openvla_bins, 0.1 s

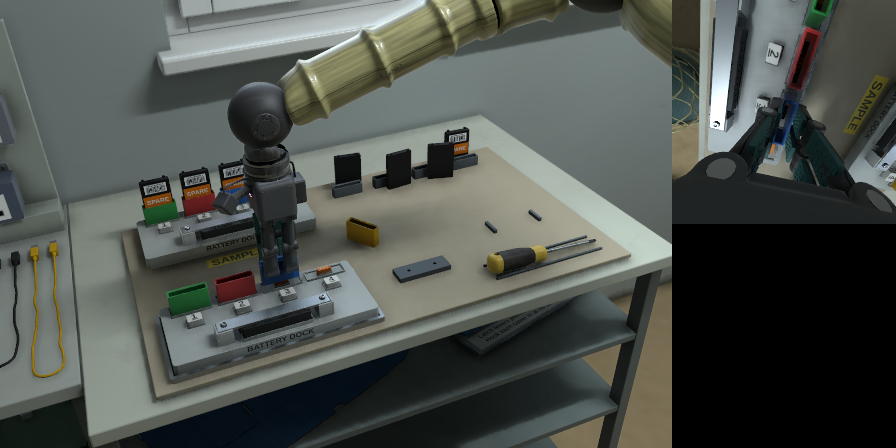R -87 52 1014, 5 84 54, -35 -49 80, 15. Base. Camera 667, -5 -84 -54

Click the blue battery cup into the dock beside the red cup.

128 130 130 128 128 128 1 128 128 128
